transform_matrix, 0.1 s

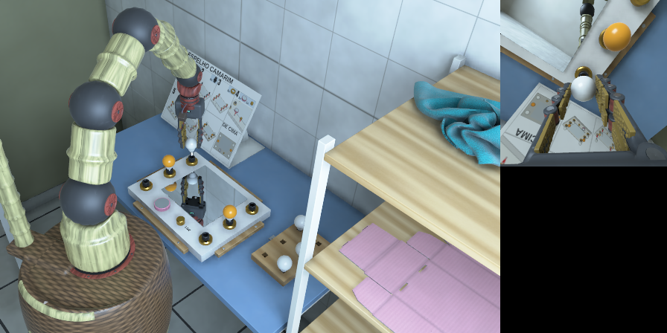R 637 56 129, 1 0 -100, -23 97 0, 42. Base. Camera -645 -665 1307, 70 27 -66, 40 -92 5
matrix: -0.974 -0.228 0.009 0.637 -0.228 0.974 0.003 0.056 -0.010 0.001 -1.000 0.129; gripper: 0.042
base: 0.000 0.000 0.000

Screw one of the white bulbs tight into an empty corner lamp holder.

matrix: -0.974 -0.228 0.009 0.636 -0.228 0.974 0.003 0.056 -0.009 0.001 -1.000 0.127; gripper: 0.040
